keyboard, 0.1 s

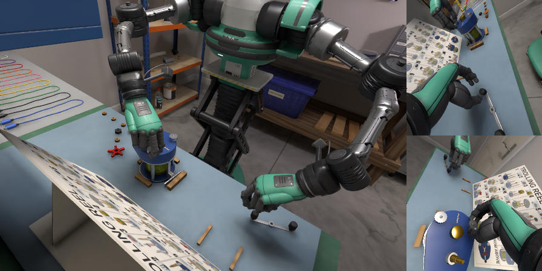R -92 378 417, 1 100 -2, 56 -2 -83, 16, tips 14 31 124, 24 62 125, 6 61 124, -9 41 62, -21 39 56. L 201 442 311, -3 100 1, 97 3 -24, 31, tips 15 -24 124, 24 -70 126, 6 -70 125, -10 -40 66, -22 -39 59. Base. Camera 525, 8 60 79, 99 -12 0

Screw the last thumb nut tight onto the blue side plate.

R> e8 x15 ring 0 0 -1 little -1 0 -1
